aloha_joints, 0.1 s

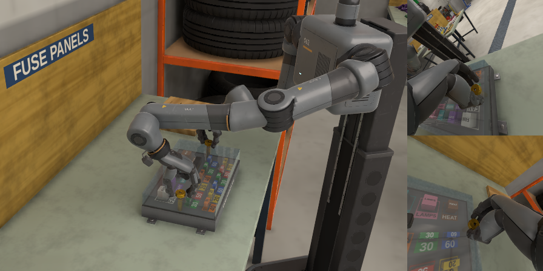R joints 0 5 -43 114 -36 -115 90, 418 -123 99, 1 0 -100, 48 -88 0, 27, tips 18 25 123, 26 69 124, 6 67 124, -13 40 65. L joints 69 20 -62 41 88 -114 -151, 590 159 104, 0 0 -100, 100 -9 0, 36, tips 17 -21 124, 26 -73 125, 6 -73 125, -13 -40 62. Torso joints 754. Base. Camera 885 1235 872, -28 -84 -46, -96 29 5
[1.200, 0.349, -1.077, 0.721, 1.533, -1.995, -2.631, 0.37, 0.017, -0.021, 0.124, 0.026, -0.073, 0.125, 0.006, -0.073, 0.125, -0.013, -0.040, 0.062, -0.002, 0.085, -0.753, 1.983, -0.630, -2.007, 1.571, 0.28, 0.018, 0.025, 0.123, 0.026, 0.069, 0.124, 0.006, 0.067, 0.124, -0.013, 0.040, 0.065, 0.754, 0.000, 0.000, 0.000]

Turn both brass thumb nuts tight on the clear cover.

[1.204, 0.335, -1.080, 0.702, 1.531, -1.992, -2.636, 0.36, 0.017, -0.021, 0.124, 0.025, -0.072, 0.125, 0.006, -0.073, 0.124, -0.013, -0.040, 0.067, -0.002, 0.087, -0.750, 1.981, -0.628, -2.004, 1.569, 0.19, 0.018, 0.031, 0.122, 0.026, 0.066, 0.123, 0.006, 0.065, 0.124, -0.013, 0.040, 0.062, 0.754, 0.000, 0.000, 0.000]
